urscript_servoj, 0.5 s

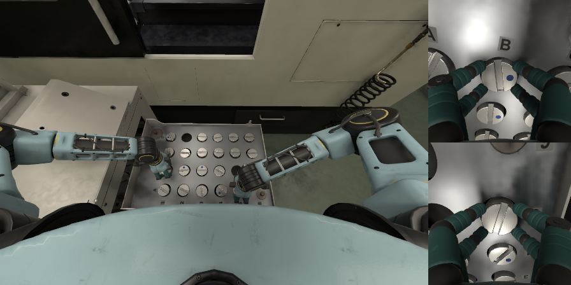R joints 72 33 -129 127 44 -64 -67, 224 -111 43, 0 0 -100, -100 6 0, 32, tips 19 -24 131, 19 24 131, -19 24 131, -19 -24 131. L joints 77 57 -125 118 57 -55 -97, 319 228 42, 0 0 -100, 99 16 0, 32, tips 19 23 131, 19 -25 131, -19 -25 131, -19 24 131. Torso joints 688. Base. Head 0 62. Camera 118 1 697, 47 0 -88, 0 -100 0
servoj([1.2547, 0.5838, -2.2497, 2.2124, 0.7745, -1.1239, -1.1682]) # right
rq_move(182) # right
set_thumb([0.019, -0.024, 0.131]) # right
set_index([0.019, 0.024, 0.131]) # right
set_middle([-0.019, 0.024, 0.131]) # right
set_ring([-0.019, -0.024, 0.131]) # right
servoj([1.3371, 0.9990, -2.1799, 2.0661, 0.9927, -0.9609, -1.6865]) # left
rq_move(181) # left
set_thumb([0.019, 0.023, 0.131]) # left
set_index([0.019, -0.025, 0.131]) # left
set_middle([-0.019, -0.025, 0.131]) # left
set_ring([-0.019, 0.024, 0.131]) # left
set_torso([0.688])
set_base([0.000, 0.000, 0.0000])
set_head([0.0001, 1.0833])

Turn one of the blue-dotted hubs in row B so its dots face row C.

servoj([1.2358, 0.5857, -2.2381, 2.2024, 0.7702, -1.1302, -1.4913]) # right
rq_move(216) # right
set_thumb([0.019, -0.019, 0.130]) # right
set_index([0.019, 0.013, 0.128]) # right
set_middle([-0.019, 0.014, 0.128]) # right
set_ring([-0.019, -0.013, 0.128]) # right
servoj([1.3514, 0.9842, -2.2031, 2.0580, 0.9900, -0.9467, -1.9376]) # left
rq_move(215) # left
set_thumb([0.019, 0.017, 0.129]) # left
set_index([0.019, -0.013, 0.128]) # left
set_middle([-0.019, -0.013, 0.128]) # left
set_ring([-0.019, 0.013, 0.128]) # left
